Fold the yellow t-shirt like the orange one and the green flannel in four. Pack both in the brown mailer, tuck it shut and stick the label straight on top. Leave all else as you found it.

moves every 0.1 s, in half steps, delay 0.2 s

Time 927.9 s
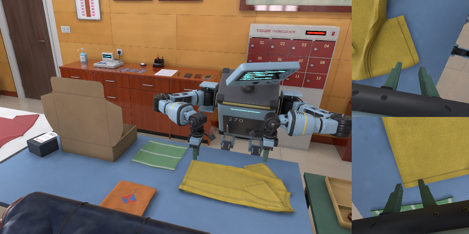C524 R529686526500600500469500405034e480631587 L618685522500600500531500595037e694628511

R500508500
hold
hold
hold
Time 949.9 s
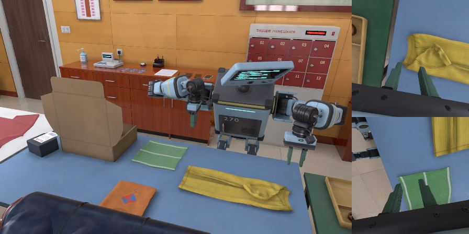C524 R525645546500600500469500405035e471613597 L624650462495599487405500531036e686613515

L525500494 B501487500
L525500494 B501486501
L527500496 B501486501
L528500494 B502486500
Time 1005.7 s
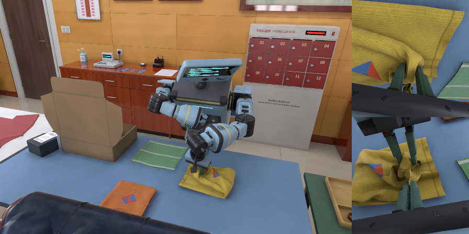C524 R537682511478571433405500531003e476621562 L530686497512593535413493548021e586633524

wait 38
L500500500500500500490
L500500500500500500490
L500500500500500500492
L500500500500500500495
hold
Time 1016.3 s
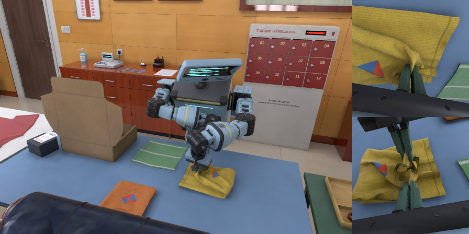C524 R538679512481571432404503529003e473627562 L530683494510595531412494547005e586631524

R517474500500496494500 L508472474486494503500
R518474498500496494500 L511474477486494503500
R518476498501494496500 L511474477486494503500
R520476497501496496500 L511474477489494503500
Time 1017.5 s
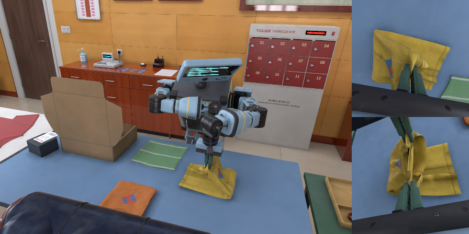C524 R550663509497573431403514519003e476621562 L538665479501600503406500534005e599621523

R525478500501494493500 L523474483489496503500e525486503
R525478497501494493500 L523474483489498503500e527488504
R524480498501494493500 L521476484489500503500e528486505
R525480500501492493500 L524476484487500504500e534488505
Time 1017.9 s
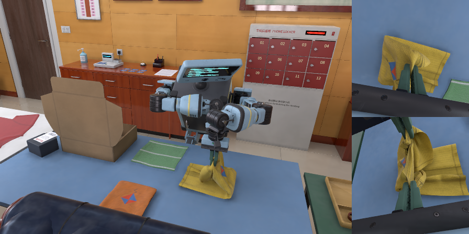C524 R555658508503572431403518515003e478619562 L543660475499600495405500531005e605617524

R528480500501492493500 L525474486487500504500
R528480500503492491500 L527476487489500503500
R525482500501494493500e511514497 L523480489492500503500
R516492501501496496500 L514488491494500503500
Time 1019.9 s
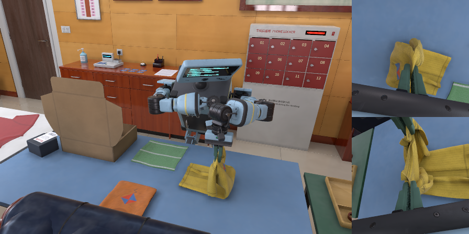C524 R556653505514574434404527509003e475622562 L545654472502599488405505531005e605614524

R473524513504500499500 L472524506500500497500
R473524513e470508504 L472526506499500496500
R473526513506498500500 L472526506499500496500
R476526513 L473526507500500494500
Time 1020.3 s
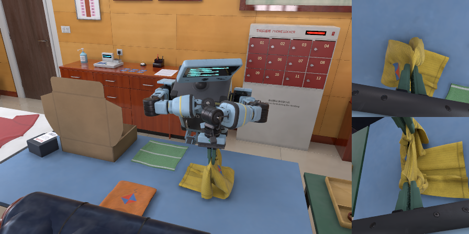C524 R551657507515575436404528510003e468626563 L540658474505599489405508530005e599616524

R479528513504500499500 L475526506
R477528511504500499500 L476526504499498496500e476504502
R477528511 L476526504499498496500
R477528511504500499500 L475526506500500497500
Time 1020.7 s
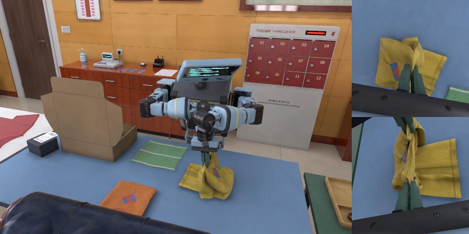C524 R545662509516576437404528510003e462628564 L534663476508599490405511530005e593618524

R479530513 L476530504500500497500
R477530511 L477530503499500496500
R480532511504498499500 L479530504499500496500
R480532511506498500500 L479530504499500496500
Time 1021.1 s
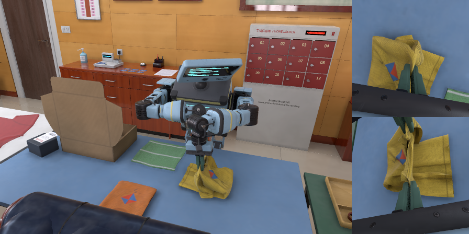C524 R540668510516577438405528511003e457632565 L529669477511599490405513530005e588620525

R480530511506500500500e482510507 L480530503500500494500
R482532510504500499500e477510509 L479532504500500494500
R483532511504498499500 L480532503500500494500
R483534511507498499500 L482532502499500493500
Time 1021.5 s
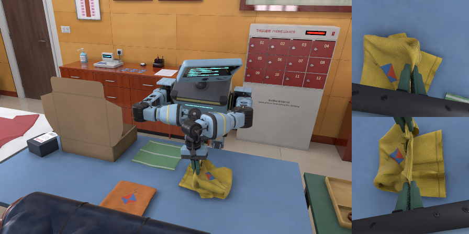C524 R535674512516578440405528511003e452635567 L525675479514599491406517530005e582623526

R485534510507500499500 L484532502499500493500
R487536510508500497500 L486532503499500490500
R490534510508500497500 L487532501500500489500
R494524509507498499500 L492520500500500492500
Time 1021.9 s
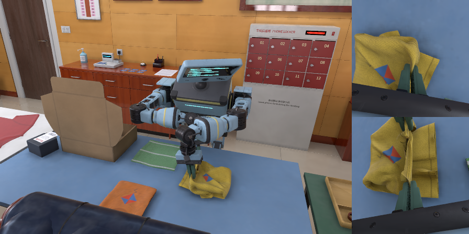C524 R531682513517580442405529512003e448640569 L521683480520598491407522530005e573628528

hold
R501504504
hold
hold
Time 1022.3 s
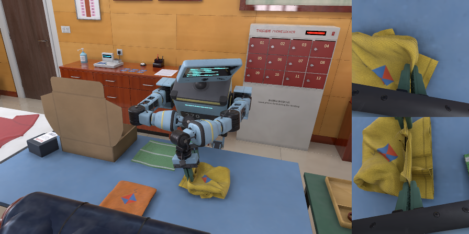C524 R530685514518581445405530512003e447642569 L519686481525597492408526530005e569630529

hold
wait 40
R513484510 L513482507
R524466513 L527466515e551468483
R535468507 L537466508
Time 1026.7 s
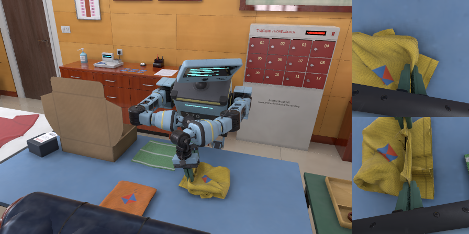C524 R530685514518581445405530512003e447642569 L519686481525597492408526530005e569630529

R537482497 L537482497
R528506494 L525506491
R514526497e513508496 L513526493
R500534503e499514501 L501532499
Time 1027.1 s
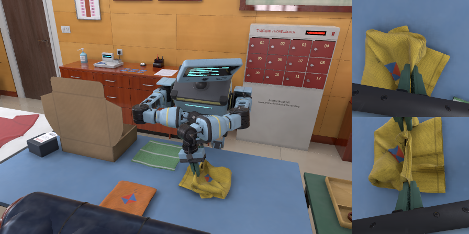C524 R537679514518581445405530512003e452638567 L527680482524597492408526530005e579625526

R494532506e494514503 L493528501
R494522506 L493518501
hold
hold
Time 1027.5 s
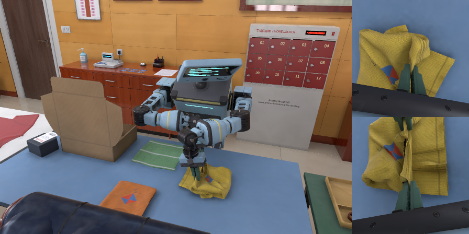C524 R537685514518582445405529512003e453641567 L527686482524597492408526530005e580628525

hold
hold
Le499510499
Le501520499
R500502503501500499527 L500504497499500499526
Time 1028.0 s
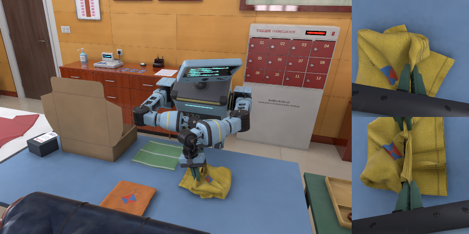C524 R537686514518581445405530512003e453641567 L527686482524597492408526530005e580628526

L501502499
R497500500 L497500500500500500500
R484498502 L486498506
R470498507 L470498510
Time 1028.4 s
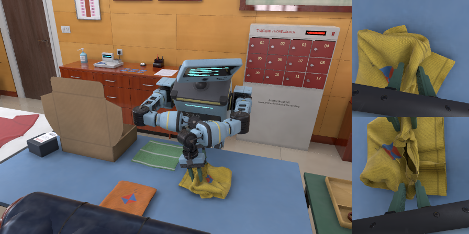C524 R537686514519582445405530512028e453641567 L527687482525596491408526530031e580631525

R463498512 L462500513
R462500513 L460500514
R460500512 L462500513
R460500512 L460500512
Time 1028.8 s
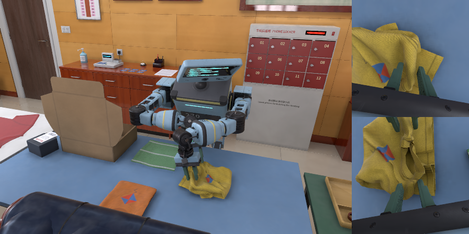C524 R531685516519582445405530512030e448641569 L520686484525597492408526530031e575631527

R460500512501500501500e465492519 L460500512
R462500513 L462498513
R465492510 L466492512
R469482509 L468484510
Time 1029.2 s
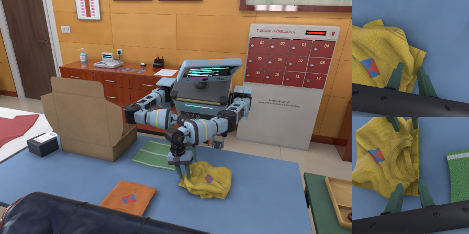C524 R521685519518582446405530513030e438641574 L511686487525597492408526530031e563632532

R479466507 L477468509
R487452504500500500510 L487450504500500500510
R501440499e501462499 L501438499
R513434496500500500515e515456490 L511434497500500500520
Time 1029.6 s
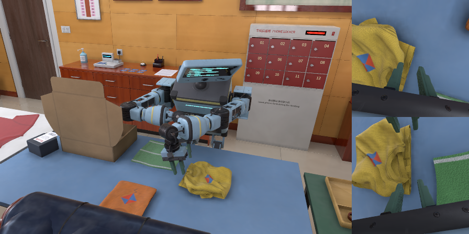C524 R516678520519582446405530512034e433638577 L506679488525597492408526530031e556628537

R527432493e524458484 L527432493
R537438488e535462479 L538436490
R527458490 L528460491
L508488497
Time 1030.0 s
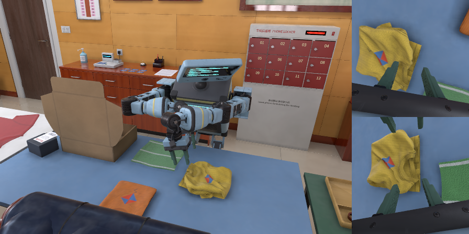C524 R520665519519582446405530512049e436630575 L510666487525597492408526530051e558622536

L499498501
L499500501
hold
hold
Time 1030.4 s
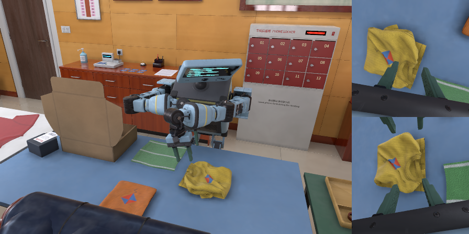C524 R522662518519582446405530513049e440627573 L512663487525597492408526530051e561620535

R500500500
R503496506501500501503 L511496500503500503503
R507490518503502503500 L538484504506500508500
R511486525506504503503 L559474505510500513500
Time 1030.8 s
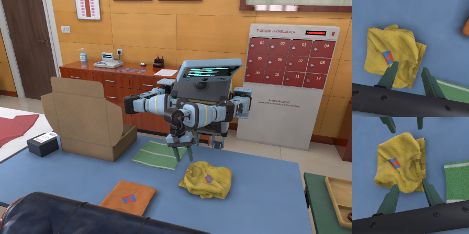C524 R522662518518582446405530513049e440627573 L512663487525597492408526530051e561620535

R514486528509502503500e507492496 L568470505511498514500e597482467
R513486530509502503503e514482494 L565470505511498514504e592468478
R511484528507504504500 L564470507513500515500e588468485
R511484528507502504500 L565472508514500514500e582482491
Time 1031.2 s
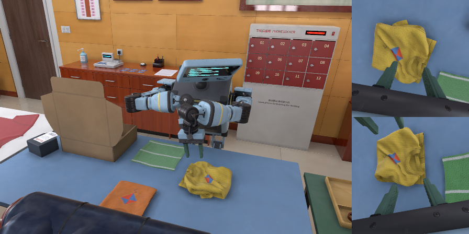C524 R525659524516585450405527515058e442625572 L525657487515599499406515531058e579618527

R513484530506502503500 L565472505511498514500e578492492
R509488523506502503500 L551480505509500511500e559490497
R506494511 L525488503506500506500
R501498501500500500503 L504496501501500501503
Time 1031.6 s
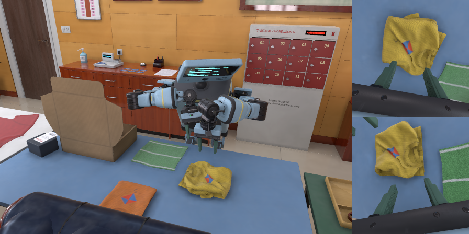C524 R528655531512588454405523519058e446620571 L540651489504600508405501531058e601612525

hold
hold
hold
hold
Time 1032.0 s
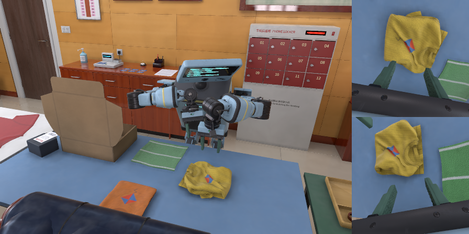C524 R528655531512588454405523519061e446619571 L540650489503600509405500531061e602612525

hold
R507502496500498500500 L504500493500516500497
R516502493500496497500 L508500489499530501500
R520502491499496496500 L510502487497536503500
R520502491497496497500 L510502487497538503500
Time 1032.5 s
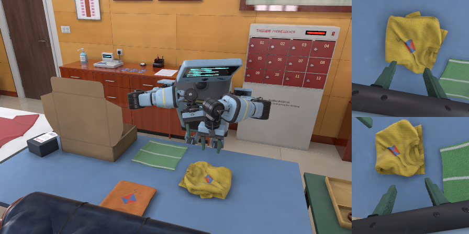C524 R529655530514588454405524517061e447620570 L541650488504600508409500542058e602612525

R521502490497494497500 L510502487497536503500
R520504489497494497500 L510502487497536503497
R518504490499496499500 L510502487497536503500
R517504491499496499500 L508502489497536503500
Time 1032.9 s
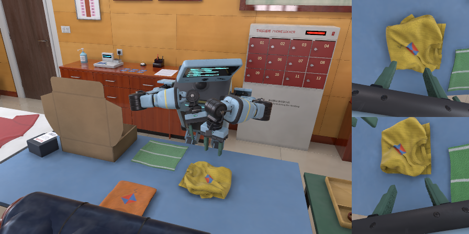C524 R533656528517587453405526514061e449621569 L543651485503600506422499563055e603613525

R518504490497494497500 L508504489497536503500e510496501
R518504490497494497500 L508504489497536500500
R517504491497496497500 L510502487497536500500
R517506491499496496500 L508504486497538503496
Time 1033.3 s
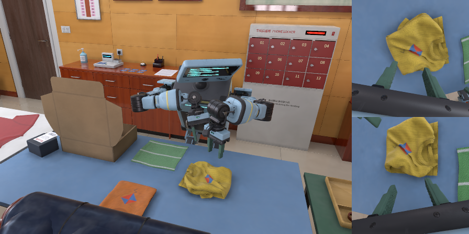C524 R537656526520585452404528510061e451622568 L545651483502600503443499582055e605614525

R518506490500496497500 L507504487497538503500
R518504490499496499500 L508506489497536503500
R517504491 L508506489497536503500
R515506490 L510504487497536503500
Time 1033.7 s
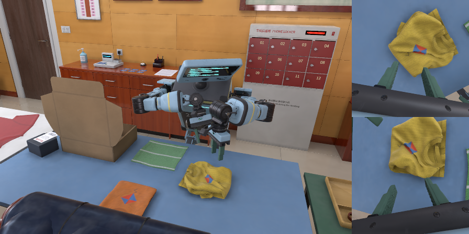C524 R541658524523585452405530507061e453624567 L547652480501600500469500595051e606614524

R515508490 L507504487499536501500
R513510490e513500496 L508506486499536501497
R513510490e516498496 L508506486499536501500
R514508489e516498496 L508506486497536503500
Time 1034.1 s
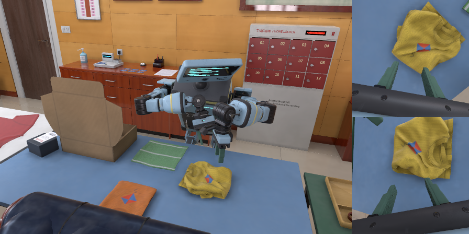C524 R545660521524584452405530506061e457625565 L549654477499600499499501600048e608616524

R514508489e517506494 L507508487497536503500
R514510489e513504496 L508510489499536501500
R514510489e516502496 L508508486499536501500
R513510490 L508508486497536503500
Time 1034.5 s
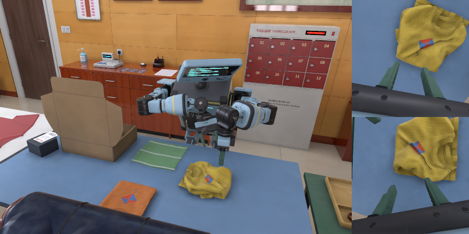C524 R548661519524584452405530506061e460625565 L550655474497600498524502597048e609618524

R514510489 L507510487497538503500
R515510490 L507512490497538500497
R515508490 L507512490497536500500
R514508489 L507512490499536501500e506500500
